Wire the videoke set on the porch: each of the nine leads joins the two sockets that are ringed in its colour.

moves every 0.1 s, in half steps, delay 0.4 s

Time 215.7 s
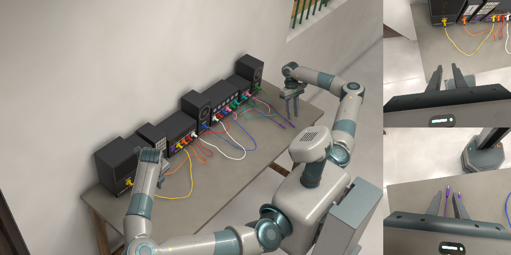C544 R644887666517594470413500450034e692814625 L470839502500597525567481571031e468790404

L462458371497502491500
R500498498 L469464393497502493500
L476472418
L487482449499500496500
hold
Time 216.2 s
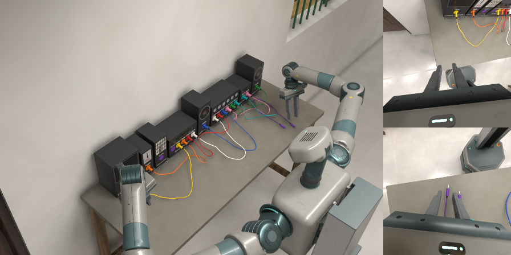C544 R644888666517594470413500451034e692814626 L462830476507596526567476571034e476799384

hold
hold
hold
hold
hold
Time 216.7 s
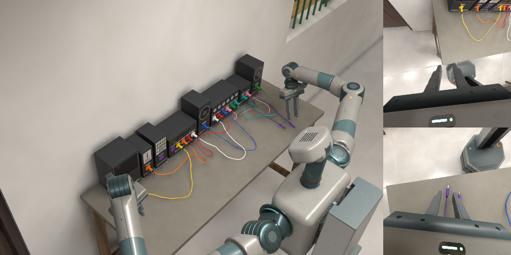C544 R644887666517594470413500451034e692814626 L458825463510596525566475570034e479803378

hold
R500498500
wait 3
R503514494500500500493
R504530491500500500487
R506546487
R506552487
R506548489
R503540494
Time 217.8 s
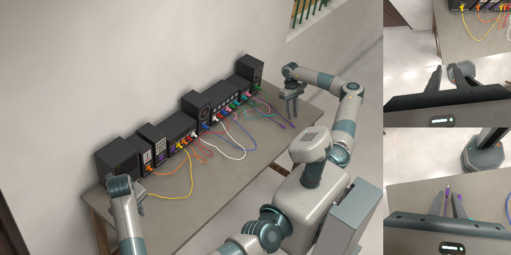C544 R644889666517594470413500451021e692814626 L458825463510596525566475571034e479803378

R501526496
hold
hold
R500500498502500500478
hold
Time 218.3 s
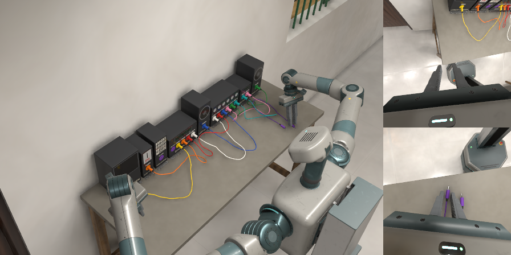C544 R645898664517594470413500451021e692817625 L458825463510596525566475571034e479803378

hold
hold
hold
hold
R503470496500492502500
R503438494500484502500
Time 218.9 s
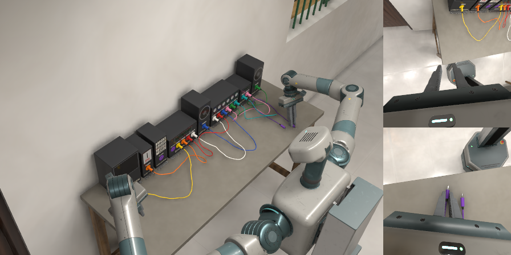C544 R645899664517594470413500451010e692817625 L458825463510596525566475571034e479803378

R503392492500472500500
R502360490500464500500
R495340493500454498500e489454502
R490334498498448498500
R487350502498450498500e470436507
R487372502498456498500e471426503
R489390504500460498500e472416499
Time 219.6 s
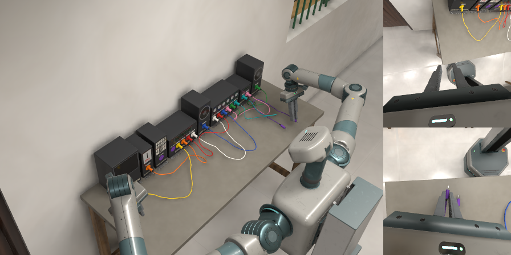C544 R645886663520594473420500440010e694815624 L458825463510596525566475571034e479803378

R487390504500460498500e471402493
R487378506498452498500e461386489 L502498498
R482362507499444496500e455374482
R478344510497436493500e444360472
R475334512498430489500e435356464
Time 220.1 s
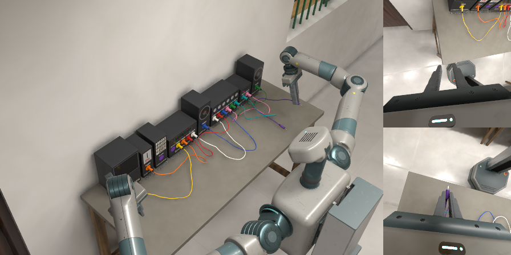C544 R642857664528594481444500417010e691802625 L458825463510596525566475571034e479804378

R474328511498424487500e431356455
R470326511501422486500e432366447
R468326508503420484500e437378442
R467326504505420485500e444390439
R464326499505420483500e452404438
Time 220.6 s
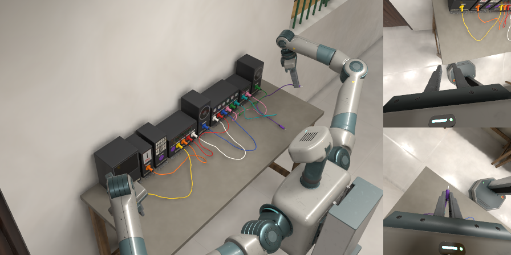C544 R638830666536593492480500402010e682777621 L458825463510596525566475571034e479803378

R460326497507422483500e460416440
R459328492509422483500e466426443
R453330489511420484500e475440449
R446334482513418486500e482450454
R440338475512418488500
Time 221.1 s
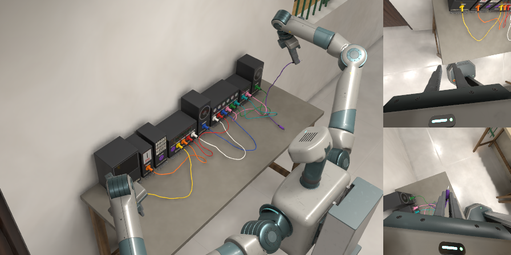C544 R631795668543589516534501406010e671753609 L458825463510596525566475571034e479803378

R433340467514418490500
R426346458514418492500
R412354447515420495500
R400370437515424497500
R389394429513430498500e469464456
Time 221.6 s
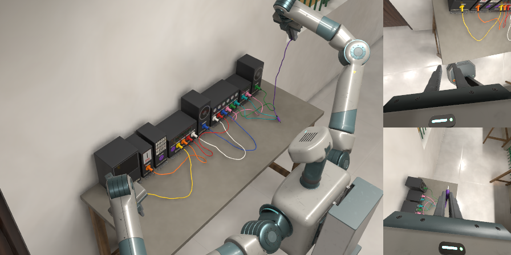C544 R621761665534582545579500439010e666741598 L458825463510596525566475571034e479803378

R386418424513440498500
R402444433508454499500
R426464448506468501500
R457480470504480501500
hold
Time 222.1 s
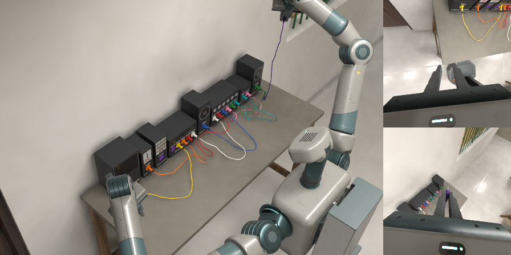C544 R602733655507576564599500489010e662732589 L458825462510596525566475571034e479803378

hold
hold
hold
hold
hold
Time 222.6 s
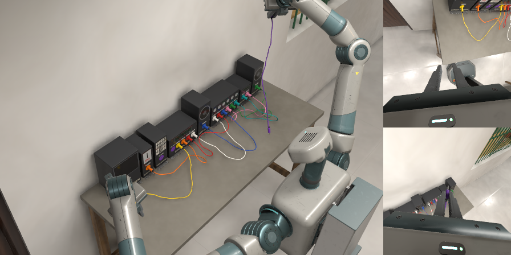C544 R587726645492573568599500512010e658729585 L458825462510596525566475571034e479803378

hold
R508500501
hold
R508500501
R506500501
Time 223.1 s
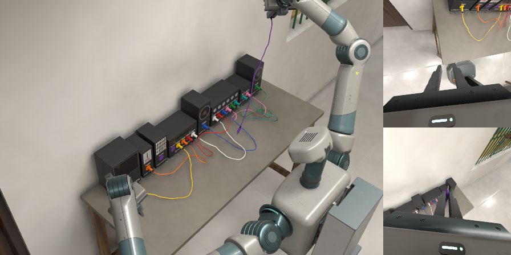C544 R587726645492573568599500512010e658729585 L458825462510596525566475571034e479803378

hold
hold
hold
hold
hold
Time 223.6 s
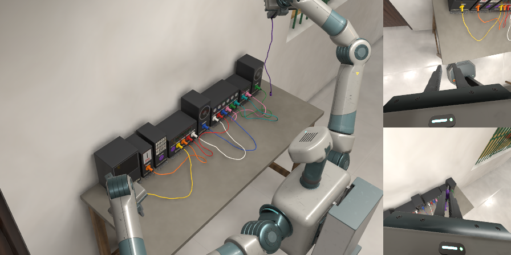C544 R587726645492573568599500512010e659729585 L458825462510596525566475571034e479803378

hold
R480502478500488502500
R452506453500474502500
R415510421502458500500e496498497
R389512396502446500500e490498498
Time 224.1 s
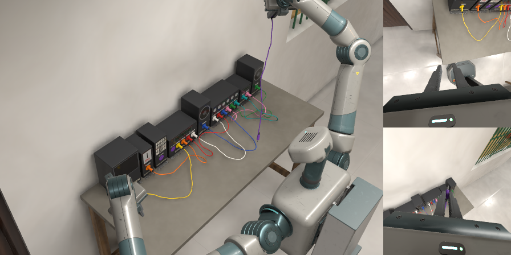C544 R587726645492573568599500512010e659729585 L458825462510596525566475571034e479803378

R372516379502440500500e478496498
R365518372500442502500e466496498
R365522372498450502500e448490493
R365524372496460499500e432486484
R366530374496468499500e417484477
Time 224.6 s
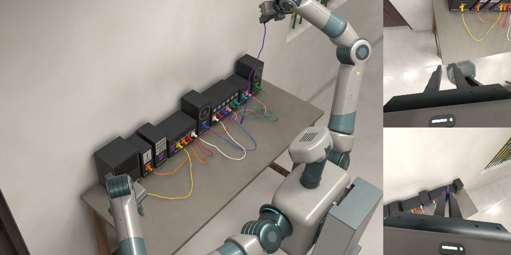C544 R576727635479572566595500530010e658729585 L458825463510596525566475571034e479803378

R368538378494476497500e408484471
R373562392494482497500e409492477
R385590408492486497500e414502491
R404622434491490494500e429514511
R422646457489492494500e440522526
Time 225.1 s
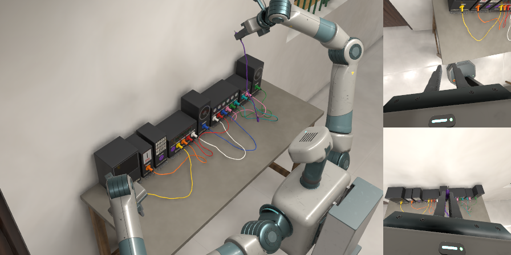C544 R548732610460573555580500559010e648726582 L458825463510596525566475571034e479803378

R438662474489494492500e447530537
R446670482489496492500e446534539
R448672484489496492500e440538540
R448672484489496492500e434540537
R450672487488496490500e426544535
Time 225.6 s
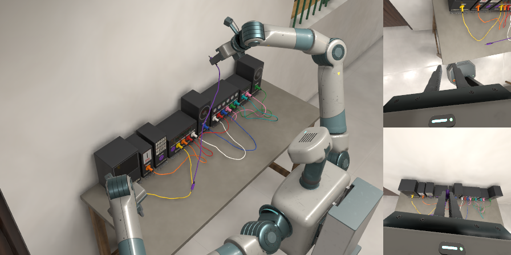C544 R527747593457576549575500566010e632727580 L458825462510596525566475571034e479803378

R450672487490498490500e421550532
R450672487490498490500e415554529
R450672487489498492500e412560527
R450670487489496492500e408564524
R450672487489496492500e407570522
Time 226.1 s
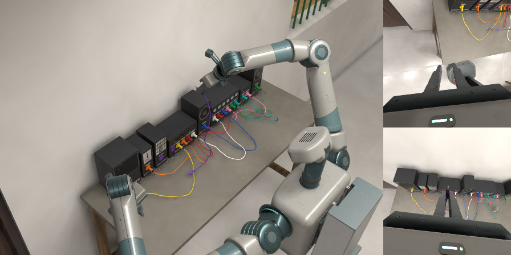C544 R513785589461582541573500569010e621734588 L458825462510596525566475571034e479803378

R450672485489496492500e403576519
R448672486489498492500e401584517
R448670484489498492500e400592512
R448670486491498492500e401600508
R448670486491496492500e404606505
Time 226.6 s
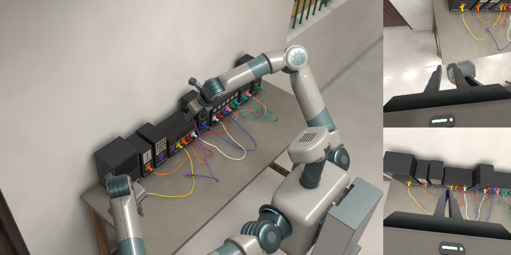C544 R502820586466588535572500570010e604745593 L458825462510596525566475571034e479803378

R449670489491496492500e406614501
R446664496491496492500e414620501
R448654507493496495500e423620498
R452624518496496497500
R464592522
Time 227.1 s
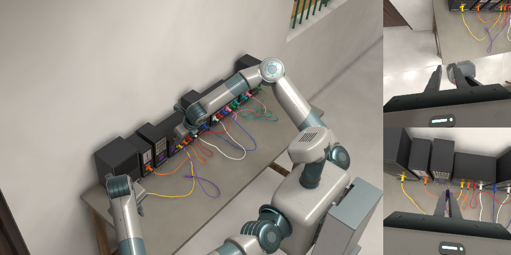C544 R491855584472592528571500571010e584763595 L458825462510596525566475571034e479803378

R479552516
hold
hold
R502500502
hold
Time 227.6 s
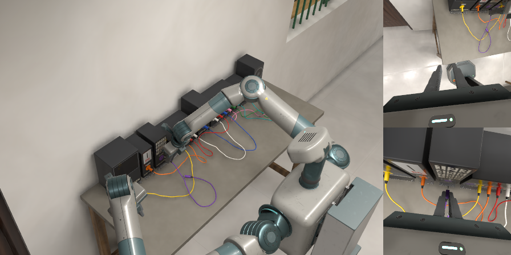C544 R480885585476594523569500572010e570784595 L458825463510596525566475571034e479803378

hold
R497498506
R494498509498498500500
R490498512
R487498516
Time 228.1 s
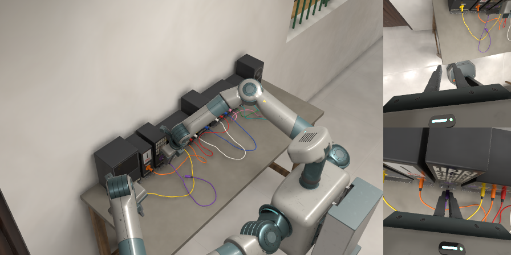C544 R479888586475594523569500573010e569787595 L458825462510596525566475571034e479803378

R482496519500500500500
R480496521
R475496526
R475496528
R477498526
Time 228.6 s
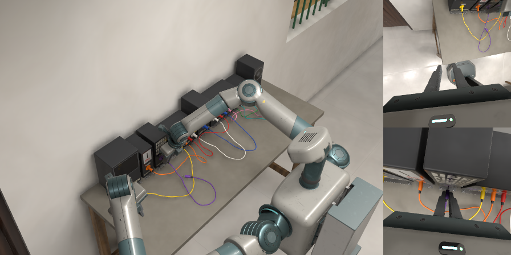C544 R477888588475594522568500573010e569789595 L458825462510596525566475571034e479803378

R482496521
R492496511
R502496500
R504496499
hold
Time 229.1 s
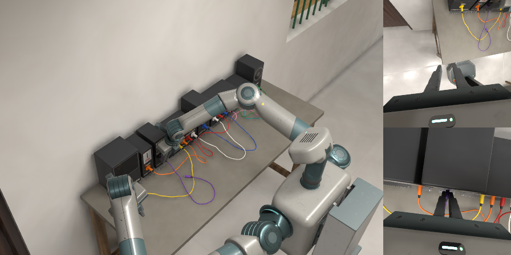C544 R475888590478595521568500573010e567793595 L458825462510596525566475571034e479803378

hold
hold
hold
hold
R502496498500500500511
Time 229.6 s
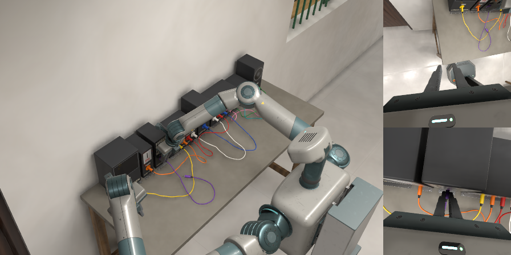C544 R475888590476595522568500573010e567791595 L457825463510596525566475571034e479803378

hold
R504498499
hold
R509488497500498502500
R514466490500494502500
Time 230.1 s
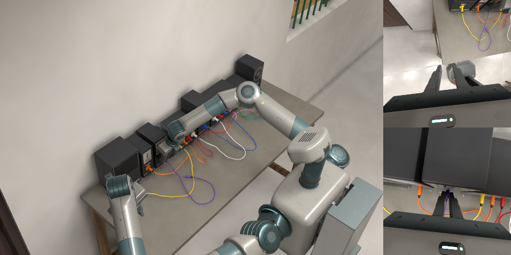C544 R475888590476594522568500573021e568791595 L458825463510596525566475571034e479803378

R535444478502484502504
R562434460502472500500e549434521
R591442447502462500504e567430533
R612462441500454500500e580438543
R623488437500450500504e581456547
